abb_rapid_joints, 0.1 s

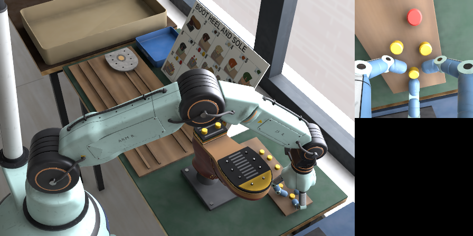R joints 22 52 68 5 51 24, 561 -238 807, 0 1 -100, 65 -76 0, 26, tips 0 -21 133, 19 11 132, -18 11 132. Torso joints 249. Base. Camera -129 -738 1947, 35 60 -72, 86 -50 1
MoveAbsJ [22.0,52.0,68.0,4.8,51.5,24.4], vmax, fine, tool0;
g_MoveTo 26.1;
Set_thumb [0.0,-20.9,132.5];
Set_index [18.6,10.7,132.4];
Set_middle [-17.9,10.6,132.3];
Set_torso [249.0];
Set_base [0.0,0.0,0.0];

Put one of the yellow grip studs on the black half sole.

MoveAbsJ [22.0,52.2,68.0,4.8,51.2,24.4], vmax, fine, tool0;
g_MoveTo 26.3;
Set_thumb [0.0,-21.1,132.8];
Set_index [19.2,11.1,132.6];
Set_middle [-18.6,11.2,132.7];
Set_base [-0.2,0.0,0.0];
